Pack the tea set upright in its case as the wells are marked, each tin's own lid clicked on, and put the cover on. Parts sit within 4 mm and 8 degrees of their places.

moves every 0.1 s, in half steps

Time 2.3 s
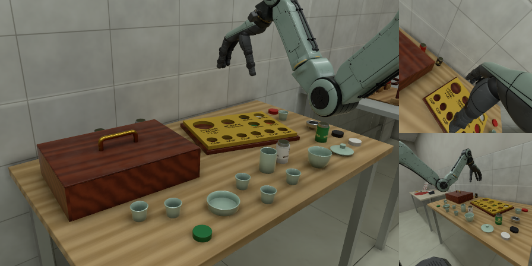C523 R535565538500600500431500572115t519487648i527625649m505626650r484626645e590565464

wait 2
Ri501500500m501500500r500488501
Ri502500500m502500500r500451492
Ri503500500m502500500r502430465
Rm502500500r503439438
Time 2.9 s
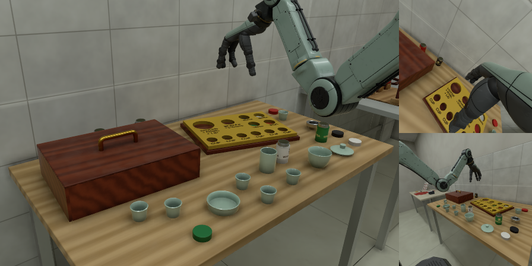C523 R535565538500600500431500572115t519487648i529625649m507626650r483577636e590565464

Rr504471444
hold
hold
R500502497i500499500
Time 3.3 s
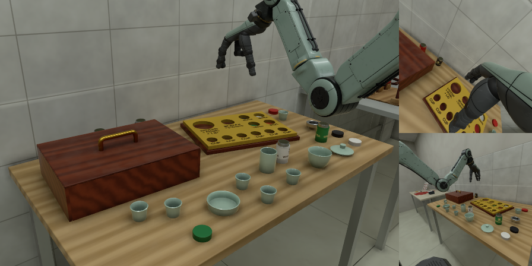C523 R535565538500600500431500572115t519487647i530625649m508626650r487548581e590565464

R502512481t500504501i500494501m500496500
R503526461t500507501i500491501m500493500
R504544440t500510501i500489500m500490500
R504554424t500510500i500489500m500489500
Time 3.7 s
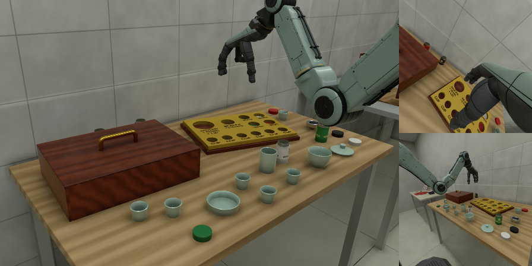C523 R536570530500600500431500572104t520494649i530615650m508619650r487548580e592570456

R505560417500500500500t500510500i500490500m500489500
R505560417t500511500i501490500m500489500
R506560415500500500500t500511500i500489500m500489500
R506560415t500511500i500490500m500489500
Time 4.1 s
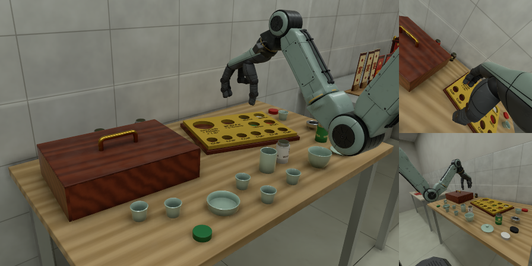C523 R537583512500600501431499573077t520507649i531602650m508605650r487548580e599581438

R505560417t500509500i500496500m500495500
R505562417499500502500t500503500i500497500m500495500
R506564418t500503500m500497500
R507564421502500501500t500504500i500496500r500500499
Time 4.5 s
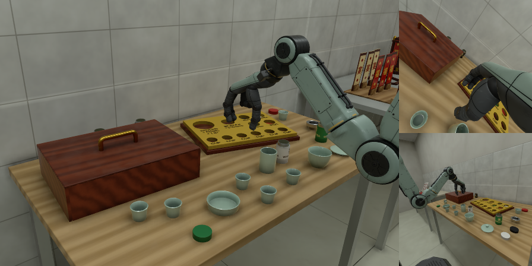C523 R538597493499600501431499573063t520515649i530596650m508597650r487548580e610587420

R504568424t499500500i500499500
R504574427t500501500i500499500m500499500
R504578437i500501500
R503580448i500501500
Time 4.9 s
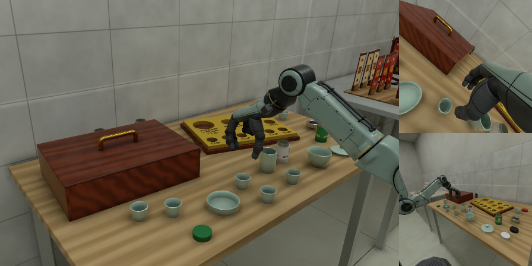C523 R539613478499600502431498573060t519516649i531594650m508596650r487548579e623589405

R502568468
R501550486
R501526496
hold
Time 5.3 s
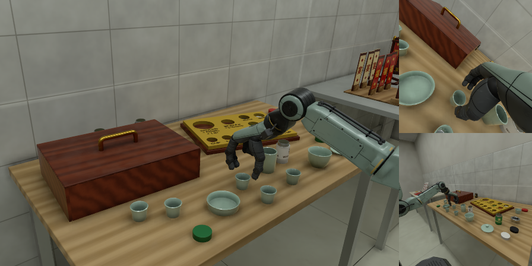C523 R539624473499600502431498573060t520517649i531595650m508596650r487548579e628589400

hold
hold
hold
R497518500t500503500i500496500m500496500
R496536499t500505500i500495500m500495500
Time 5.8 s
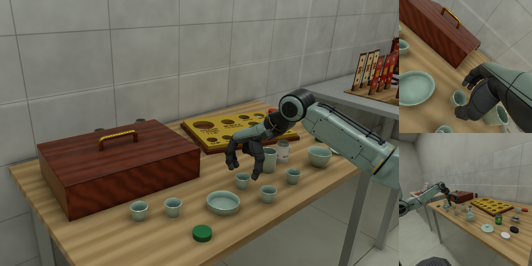C523 R539626473498600502431498573059t520517649i531595650m508595650r487548579e629589400

R497534498500498500500i500495500m500495500
R498522499t500504500i500495500m500495500
R500512500t500504500i500495500m500495500
Rt500504500i500495500m500495500
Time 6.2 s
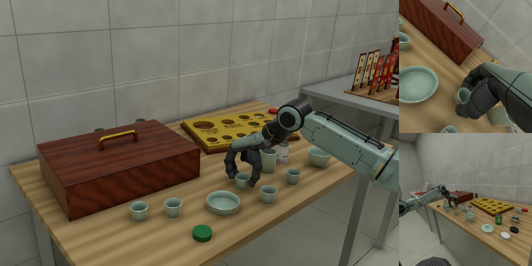C523 R538631473498600502431498572046t520522649i531588650m508588650r487548579e629589400

Rt500504500i500494500m500495500
Rt500504500i500495500m500495500
Rt500504500i500494500m500495500
Rt500501500i500499500m500499500
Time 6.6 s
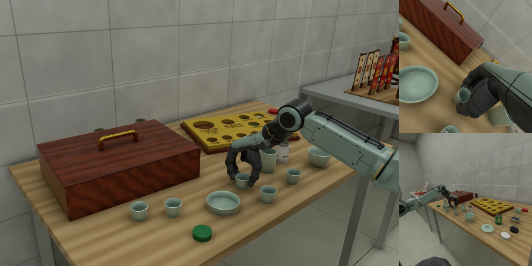C523 R538631473498600502431498572038t520525649i531582650m508583650r487548579e629589399

Rt500506499i500498499m500498499r500500499
Rt500511498i499496499m500496498r500500497
Rt501514497i499494498m500494498r500500496
R502498501
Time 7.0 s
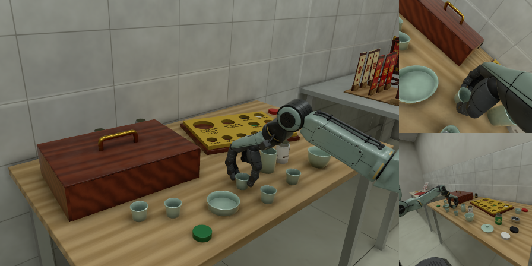C523 R538631473498600502431498572036t520527649i530582650m508583650r487548576e629589399

R502484507t501513497i500493498m500493498r500500496
R502468517
R504460547500504500500i499493499r500500497
R506460576500506500500r500501497
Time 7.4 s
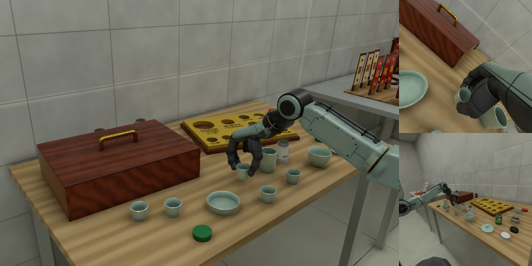C523 R539625480498600502432498573036t520527648i531581650m508582650r487548572e626589402

R508468593500508500500
R508476599500512500500t501513498r500501497
R510480600500514500500
R510484600501514498500r500501498
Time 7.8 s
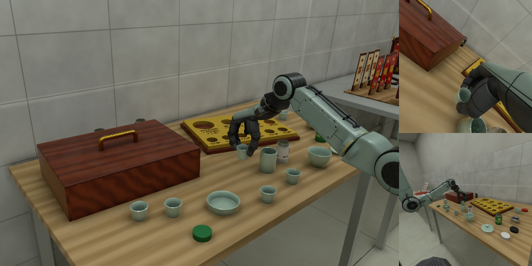C523 R541620502498600501439498579036t520527649i531581650m508582650r487549569e616589413

R510486600503514500500
R510488600503514500500r499502499
R510488600501514498500
R510490600500514500500
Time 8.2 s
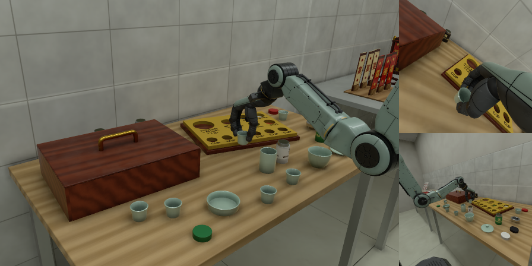C523 R544617524499600501447498585036t520527649i531581650m508582650r486551568e608586428

R510494600502514501500
R508498599503512500500
R508504599503510500500
R507512590503508500500
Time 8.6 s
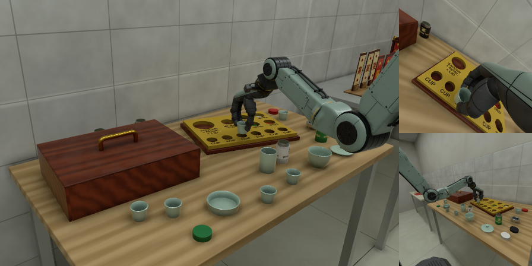C523 R546617546499600501454498589036t520527649i531581650m508582650r486551568e603580444

R506522563
R502528532
R500518510
R500506500
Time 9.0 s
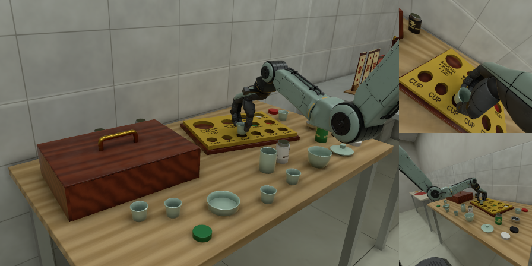C523 R546622553499600502455498589036t520527649i531581650m508582650r486551568e601576450

hold
hold
hold
R498504499
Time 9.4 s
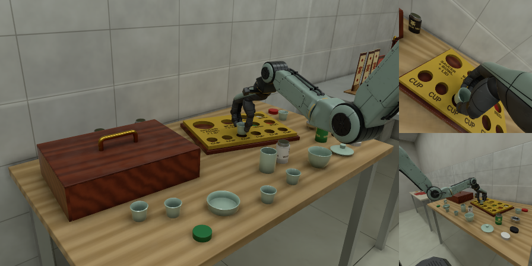C523 R546622553499600502455497589036t520527649i531581650m508582650r486551568e601577450

R498510499
R501522498499500502500
R501530498
R500524500
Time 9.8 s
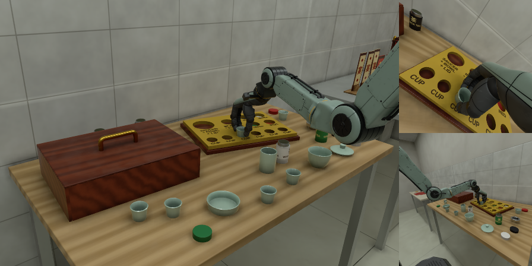C523 R547627553498600502455498589036t520527649i531581650m508582650r486551568e602577449

R499514502
hold
hold
Rt502510498i499495499m500495499
R501504498500502500500t501503500i500498500m500498500
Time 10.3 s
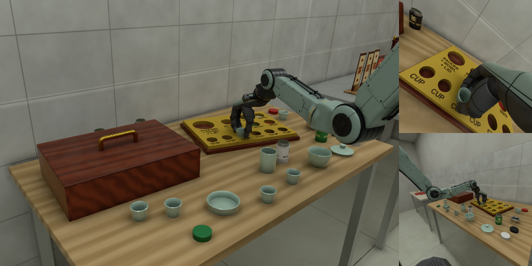C523 R546628553498600502455497589036t520527649i531581650m508582650r486551568e602577449

Rt500499500i500501500m500501500
R501504498500500500500
R500504500t500499500i500501500m500501500
Rt500499500i500501500m500501500
Rt500497500i500503500m500503500
